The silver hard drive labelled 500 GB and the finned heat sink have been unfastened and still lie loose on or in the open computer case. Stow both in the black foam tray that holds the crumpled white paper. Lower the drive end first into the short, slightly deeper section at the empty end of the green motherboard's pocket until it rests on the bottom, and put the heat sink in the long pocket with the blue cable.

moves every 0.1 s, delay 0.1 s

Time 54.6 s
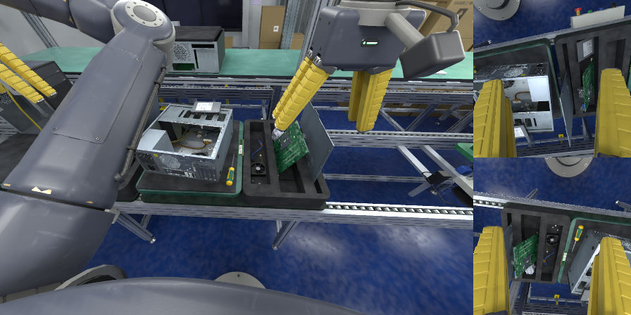C547 R540538310500600500400500502110e623503310 L380540337500600500401500514110e458515349

hold
L497497492498497503500
L493492480494493508500
L494486467491488513500
L500480458488485517500
L508473449484481520500
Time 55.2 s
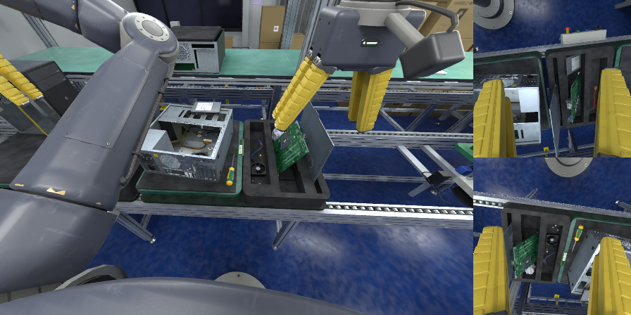C547 R540538310500600500400500502110e623503310 L378535328487599490401487502110e457520351

L515467442481477523500
L521464439479474525500
L527462440478473524500
L533462443478472522500
L538462446478470520500
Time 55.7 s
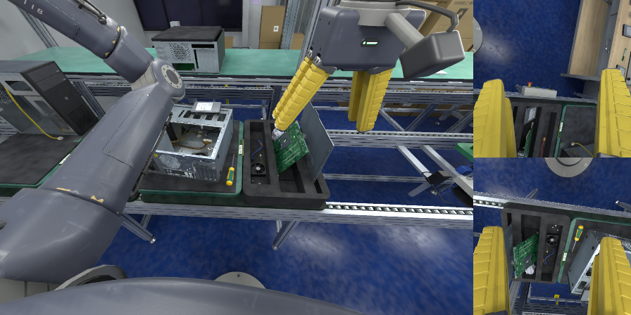C547 R540538310500600500400500502110e623503310 L388517298462577448421444474110e453540354

L545463451479468519500
L552464456480466517500
L559465464482464515500
L564468472484462513500
L568472482488461511500
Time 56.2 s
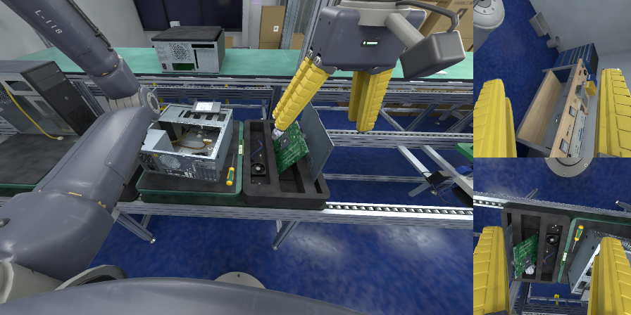C547 R540538310500600500400500502110e623503310 L414499275485544411464414464110e432554354

L572476492492459510500
L574481504496458510500
L573487516500458511500
L569494528505459512500
L565499539509460512500
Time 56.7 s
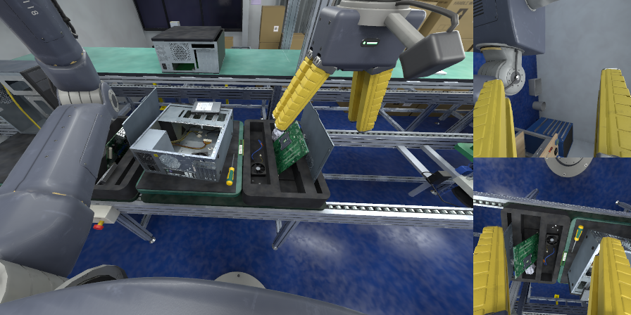C547 R540538310500600500400500502110e623503310 L452489276540539417510408461110e408548349

L558507547513462515500
L550516553516465518500
L542526550520471522500
L534534542524478526500
L523540537525484529500
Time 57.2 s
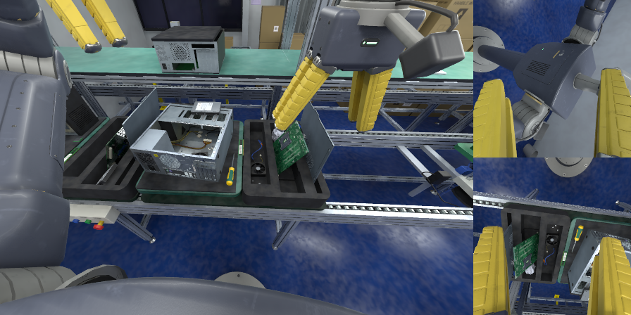C547 R540538310500600500400500502110e623503310 L479497300557574463561432458110e397526341

L510543538524489531500
L503544545520494533500
L504544552516498534500
L509541557512502533500
L511537561508507532500
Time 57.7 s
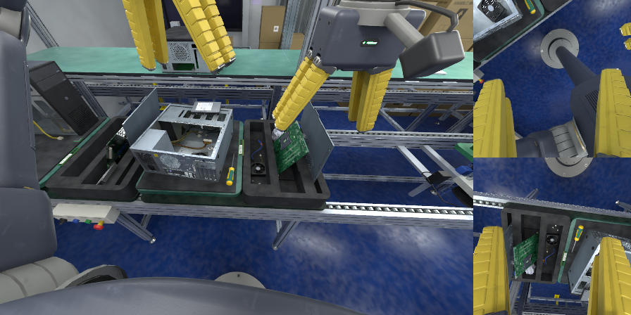C547 R540538310500600500400500502110e623503310 L484520323507600498587493452110e402501335

L509533562503511530500
L507530562499515527500
L502526562494517523500
L497523560490517519500
L491520559486515513500
